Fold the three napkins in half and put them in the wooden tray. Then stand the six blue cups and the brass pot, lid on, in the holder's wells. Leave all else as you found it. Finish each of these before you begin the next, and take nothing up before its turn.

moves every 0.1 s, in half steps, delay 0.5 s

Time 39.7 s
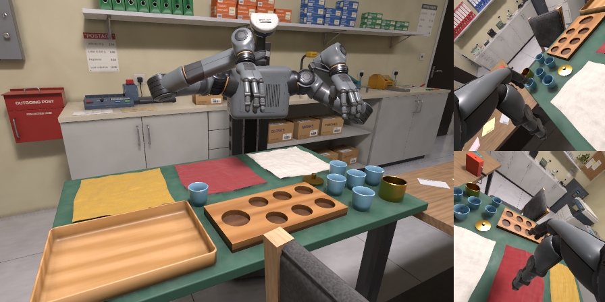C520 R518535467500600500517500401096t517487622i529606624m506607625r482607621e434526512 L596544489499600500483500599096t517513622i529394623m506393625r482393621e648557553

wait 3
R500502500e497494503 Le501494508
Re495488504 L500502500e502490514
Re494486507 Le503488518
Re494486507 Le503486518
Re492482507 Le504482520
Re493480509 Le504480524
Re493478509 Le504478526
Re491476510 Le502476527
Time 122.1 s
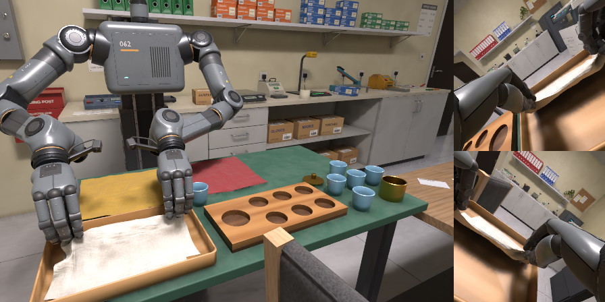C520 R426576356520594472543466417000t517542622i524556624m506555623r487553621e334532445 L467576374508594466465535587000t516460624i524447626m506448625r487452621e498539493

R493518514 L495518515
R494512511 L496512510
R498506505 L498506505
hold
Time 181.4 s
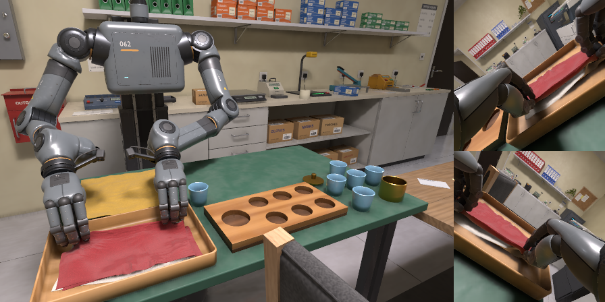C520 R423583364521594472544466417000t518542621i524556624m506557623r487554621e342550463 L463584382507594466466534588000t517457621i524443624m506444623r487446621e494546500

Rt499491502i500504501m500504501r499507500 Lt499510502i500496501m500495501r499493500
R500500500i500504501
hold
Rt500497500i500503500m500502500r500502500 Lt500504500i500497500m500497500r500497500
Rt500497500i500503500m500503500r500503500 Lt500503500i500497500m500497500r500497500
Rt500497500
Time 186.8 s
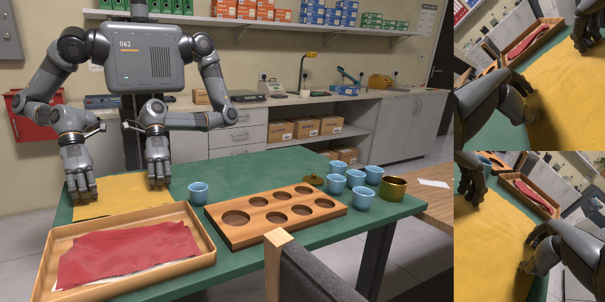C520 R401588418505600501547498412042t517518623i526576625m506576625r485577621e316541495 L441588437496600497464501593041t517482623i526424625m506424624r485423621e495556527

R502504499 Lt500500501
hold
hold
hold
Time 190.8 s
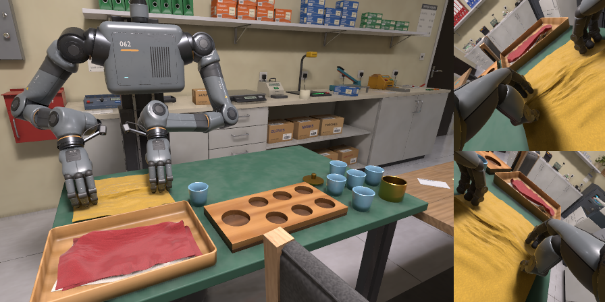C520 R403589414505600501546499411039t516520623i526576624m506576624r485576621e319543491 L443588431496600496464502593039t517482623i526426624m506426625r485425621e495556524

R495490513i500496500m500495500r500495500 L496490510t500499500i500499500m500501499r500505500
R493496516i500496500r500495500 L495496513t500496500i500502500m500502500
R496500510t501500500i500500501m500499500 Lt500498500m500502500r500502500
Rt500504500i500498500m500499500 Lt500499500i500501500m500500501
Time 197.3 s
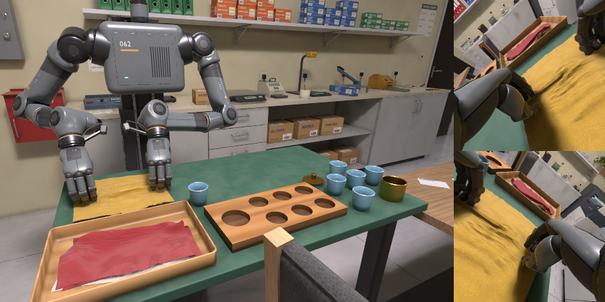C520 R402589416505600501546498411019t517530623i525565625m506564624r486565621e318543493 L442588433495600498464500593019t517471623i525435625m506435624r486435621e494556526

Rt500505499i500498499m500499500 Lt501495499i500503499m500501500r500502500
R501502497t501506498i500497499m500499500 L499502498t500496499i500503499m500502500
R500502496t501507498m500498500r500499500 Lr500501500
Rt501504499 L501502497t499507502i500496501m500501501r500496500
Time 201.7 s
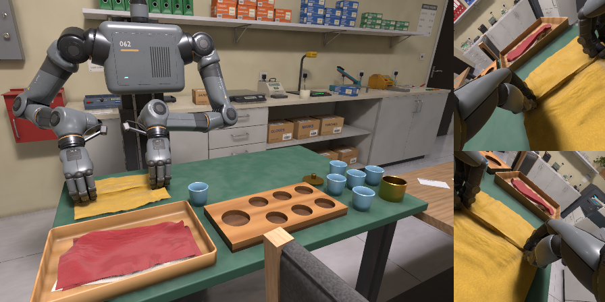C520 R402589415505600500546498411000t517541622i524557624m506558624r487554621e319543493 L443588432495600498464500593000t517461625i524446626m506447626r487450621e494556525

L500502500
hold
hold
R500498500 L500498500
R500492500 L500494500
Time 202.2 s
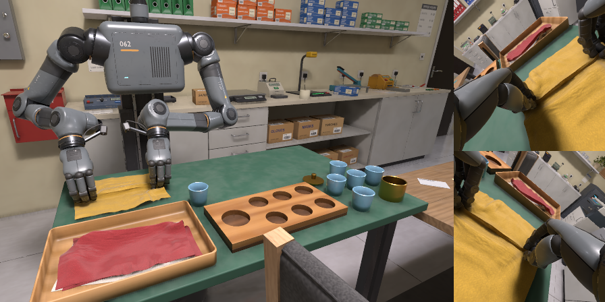C520 R402589415505600500546498411000t517541622i524557624m506557624r487554621e319543493 L443588432494600498463499593000t517460625i524446626m506447626r487452621e494556525

R500486500502500499500 L500488500
R500480500 L500482500499500498500
R500478500503500501500 L500482500
R502480499 L500482500
R501484497 L500486500
R501488497 L500490500
R500494500
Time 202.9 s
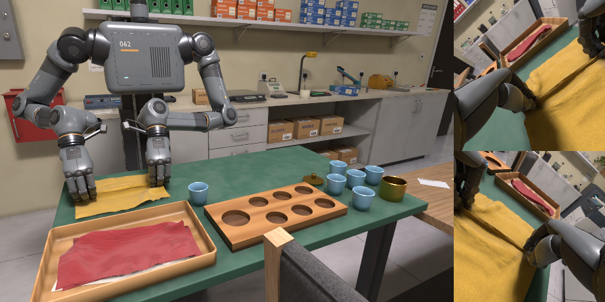C520 R402587415505600501546499411000t517541622i524557623m506557624r487553621e318543492 L443586432495600499464499593000t516460625i524446626m506447626r487452621e494556524

hold
hold
hold
R500488500 L500486500
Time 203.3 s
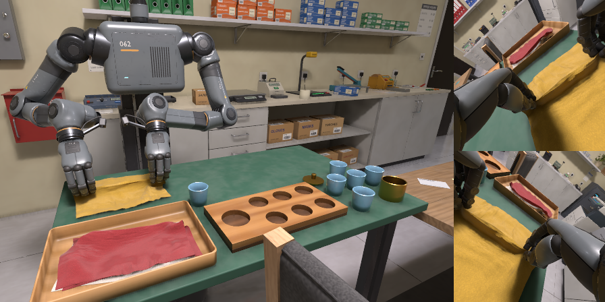C520 R402583415505600502546500411000t517541622i524557623m506557624r487553621e318542490 L443583432495600498463500593000t516460625i524447626m506447626r487452621e494556523

R501472497 L500472500
R502456495500498500500 L501456497
R503444492 L502446495
R504438490 L503438492
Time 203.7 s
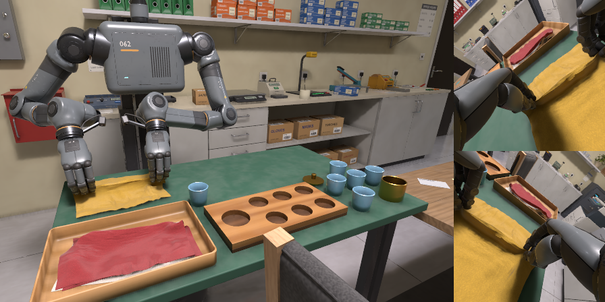C520 R402582415505600502546500411000t517541622i524557623m506557624r487553621e318542490 L443582432495600498464500593000t516460625i524447626m506447626r487452621e494556523

R506436489 L504438490e497490467
R507436486e524516469 L506438489e498488464
R508438484e578564496 L506442489e495490466
R510436481e615582501 L507436484e491488463
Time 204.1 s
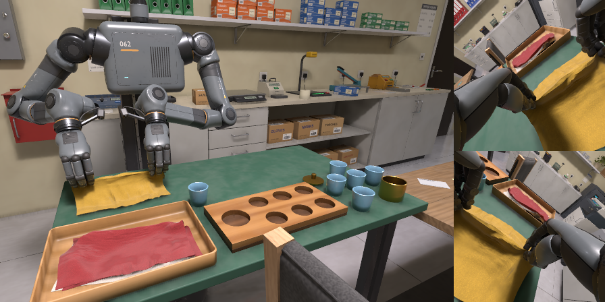C520 R403574414505600502546500411000t517541622i524557623m506557624r487553621e317541486 L443573431495600498464500593000t516460625i524447626m506447626r487452621e493556520

R511430478e602554474 L511430478497500499500e499478451
R511430474498500501500e563518444 L512428471e515466442
R511432469e539498432 L512432467497500499500e513464443
R513444464497500499500 L513444464497500499500e513464453
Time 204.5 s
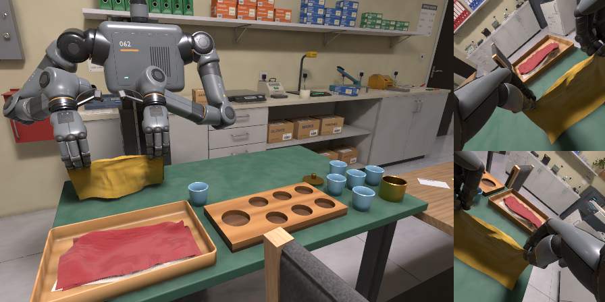C520 R404560411505600502546500411000t517541622i524557623m506557624r487553621e325547482 L444560429495600498464500593000t516460625i524447626m506447626r487452621e492554513

R515460462495500498500 L513458462496500500500e523464460
R516474459495500498500 L518474460495500498500e524468469
R519486458495500498500 L520486455495500498500e513478479
R523492450495500498500 L523492450495500498500e508482484
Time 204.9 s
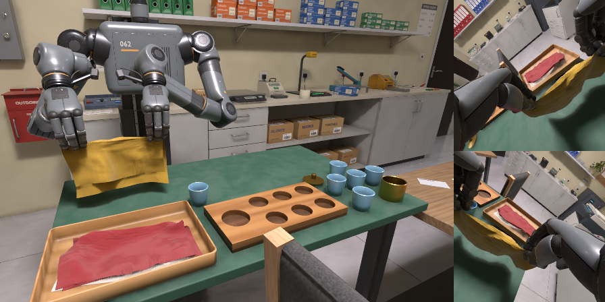C520 R407544405505600502546499411000t517541622i524557623m506557624r487553621e342554472 L447544423496600497464502593000t516460625i524447626m506447626r487452621e493547501

R522494443494500496500 L523494445493500499500
R524494438492500497500 L526494437492500497500
R528496437492500497500 L527496435492500497500
R529496434491500495500 L527496435490500497500
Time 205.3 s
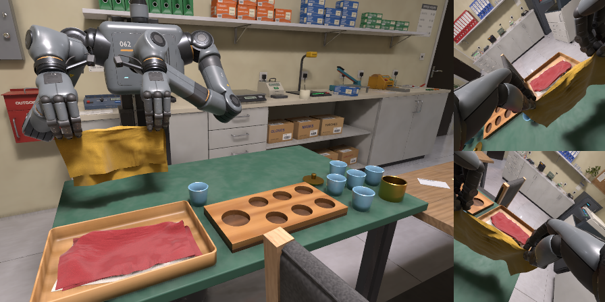C520 R410538396507600499546496411000t517541622i524556623m506557624r487553621e346551462 L450538414497600494464505593000t516460625i524447626m506447626r487452621e497540494

R528496432491500495500 L529496434490500497500
R528498432490500496500 L528498432490500496500
R529500434489500494500 L528498432490500496500
R528500437491500493500 L529500434490500497500e504476483
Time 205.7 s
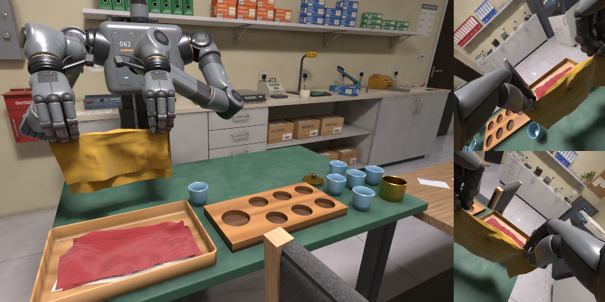C520 R416537382509599494546491412000t517541622i524556623m506557624r487553621e351548454 L456537400499599489464510593000t516460625i524447626m506447626r487452621e498536490

R526500437491500495500 L528502437490500497500e504476483
R526502437490502496500 L527504439490500496500
R527508439490502496500 L525508440490500496500
R526512442491500495500 L526512442490500496500
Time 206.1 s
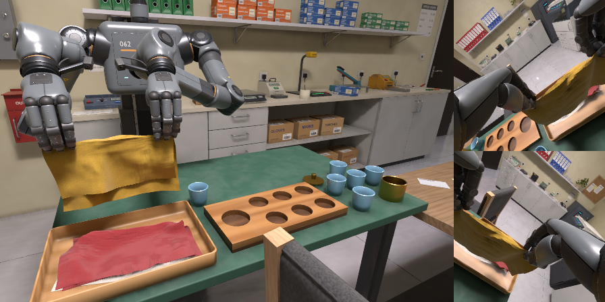C520 R422537367512598488546483413000t517541622i524556623m506557624r487553621e356545447 L462536385502598482464517592000t516460625i524447626m506447626r487452621e498531486

R526516442491500495500 L526516442490500496500
R525518444490500496500 L525518444490500497500
R522520448490500496500 L522520448490500497500e494480485
R519518458491500495500 L517518458490500497500e503476486
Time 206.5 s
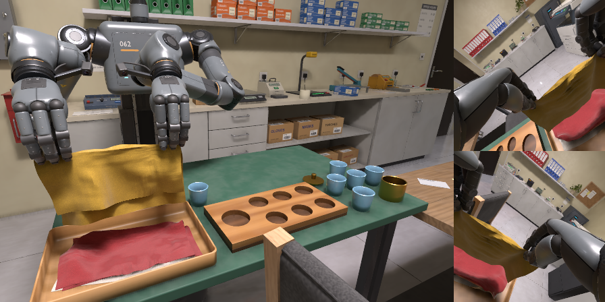C520 R429537353515597481545476414000t517541622i524556623m506557624r487553621e361541442 L468537371505597476465524590000t516460625i524447626m506447625r487452621e497526481

R513512469494500496500 L515514468493500499500e503480490
R508506482 L510508481
R504502494497500499500 L502502495497500499500
hold
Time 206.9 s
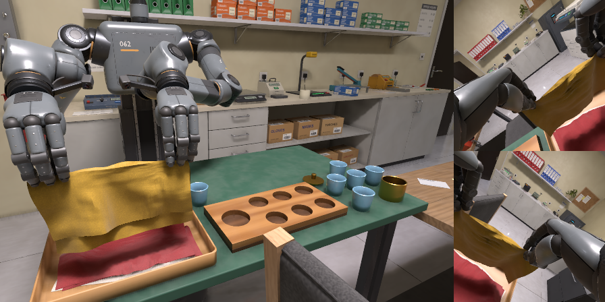C520 R434541340518595476544470416000t517541622i524556623m506557624r487553621e366538438 L474540358507595470465531588000t516460625i524447626m506447625r487452621e495522478

R499500503
hold
hold
hold
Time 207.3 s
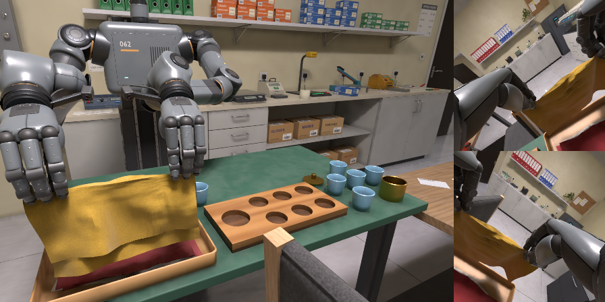C520 R436543335520594473544467417000t517541622i524556623m506557624r487553621e368537437 L476542353508594466465534587000t516460625i524447626m506447625r487452621e495519476

hold
hold
hold
hold
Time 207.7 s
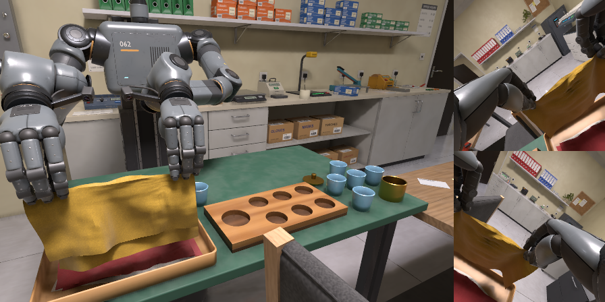C520 R436543335520594473544466417000t517541622i524556623m506557624r487553621e368537437 L476542354508594466465534587000t516460625i524447626m506447625r487452621e495520476

hold
hold
hold
hold
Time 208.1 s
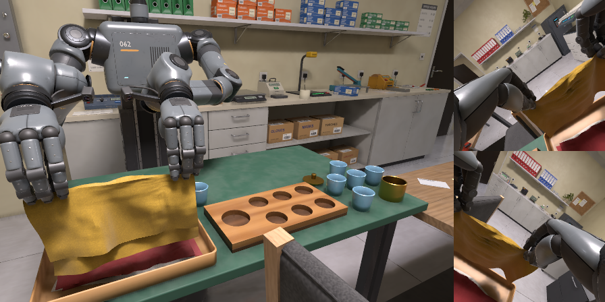C520 R436543336520594473544466417000t517541622i524556623m506557624r487553621e368537437 L476542354508594466465534587000t516460625i524447626m506447625r487452621e495520476

hold
hold
hold
hold
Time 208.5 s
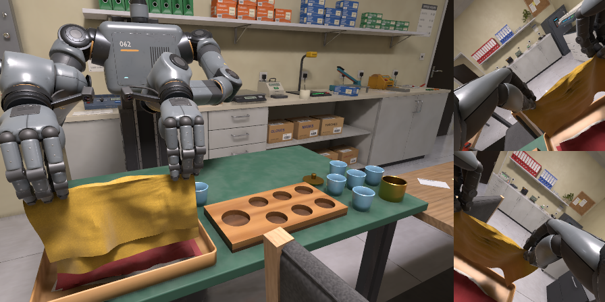C520 R436543336520594473544466417000t517541622i524556623m506557624r487553621e368537437 L476542354508594466465534587000t516460625i524447626m506447625r487452621e495520476

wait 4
R502506495 L502506495
R504514490 L505512491
R505522487 L506520489
R505524487500502500500 L505524487500502500500
R504526488 L504526490
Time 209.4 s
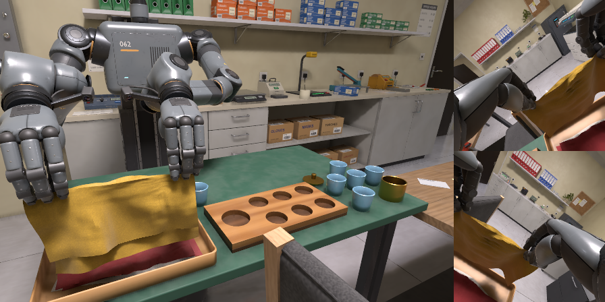C520 R436543336520594473544466417000t517541622i524556623m506557624r487553621e368537437 L476542354508594466465534587000t516460625i524447626m506447625r487452621e495520476

R503528490 L503526492
R502526495499500498500 L503526497
R502524499 L502524499
R499524503 L499522503
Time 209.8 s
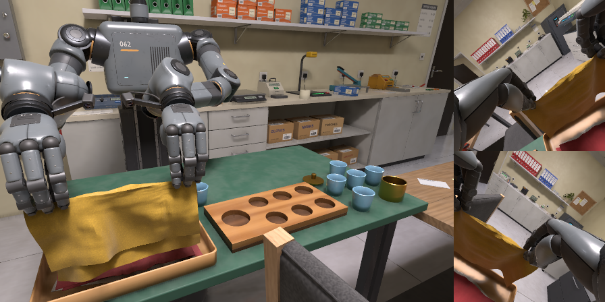C520 R437547333520594473543466416000t517541622i524556623m506557624r487553621e370537437 L477546351508594466466534588000t516460625i524447626m506447625r487452621e493519475

R495520509 L497522510
R492518516 L492520518
R488516524 L490516523
R488514524 L490514523
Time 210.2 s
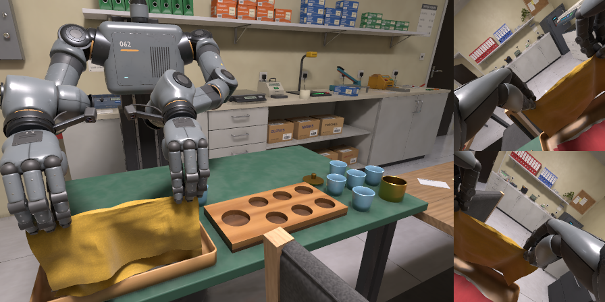C520 R438553331521594472543466416000t517541622i524556623m506557624r487553621e371538438 L477552350508594466466534588000t516460625i524447626m506447625r487452621e491520475

R489514522 L491514521
R493512516 L493512516
R496508510 L496510512
R498504505
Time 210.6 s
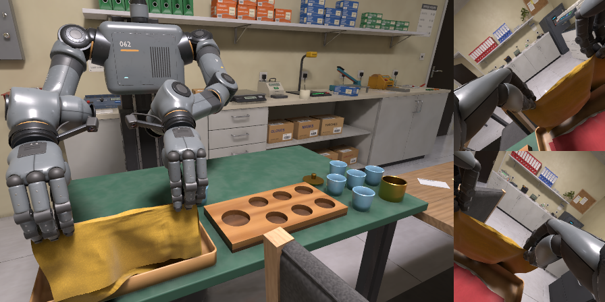C520 R436557335521594472543466416000t517541622i524556623m506557624r487553621e369541441 L476557353508594466466534588000t516460625i524447626m506447625r487452621e492524478

R499500503 L499500503
hold
hold
hold
